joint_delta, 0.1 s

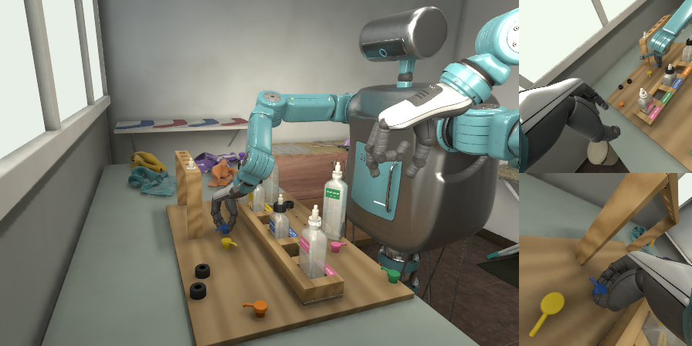R joints 101 5 -117 77 72 -90 135, 553 -94 42, 0 0 -100, 51 -86 0, 18, tips 15 29 124, 24 62 125, 6 63 125. L joints 88 91 -48 120 107 -79 20, 386 347 312, -6 -20 -98, -95 30 0, 25, tips 15 -19 124, 15 -74 125, 7 -44 74. Torso joints 299. Base. Camera 749 745 447, -32 -90 -28, -94 33 2

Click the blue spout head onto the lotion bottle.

R522515510528502494484485t501518495i499490497m500491497 L500500500500500500500499t500500500i500500500m500500499 B500500500
